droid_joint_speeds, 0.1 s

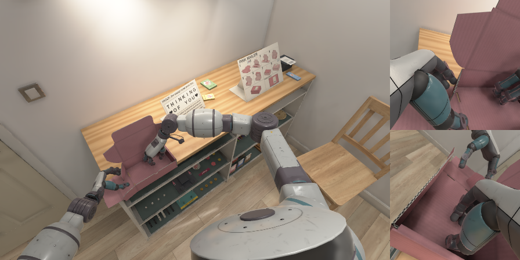R joints 107 38 -86 88 105 -55 -51, 777 -48 874, 11 1 -99, -1 100 1, 31, tips 22 32 153, 30 82 154, 6 83 155. L joints 107 61 -99 106 69 -15 74, 766 153 902, 3 -77 -64, -100 -3 -1, 70, tips 21 -13 153, 29 -104 155, 6 -103 154. Torso joints 414. Base. Camera 137 139 1839, 54 -38 -75, -59 -81 -1

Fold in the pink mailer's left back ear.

[0.00, 0.00, 0.00, 0.01, 0.00, 0.00, 0.01, 0.86, 0.000, 0.000, 0.000, 0.006, -0.001, 0.011, 0.000, 0.000, 0.000, -0.30, -0.18, 0.38, 0.08, -0.64, -0.26, 0.56, 0.42, 0.000, 0.000, 0.000, 0.006, 0.011, -0.010, 0.000, 0.000, 0.000, 0.000, 0.000, 0.000, 0.00]
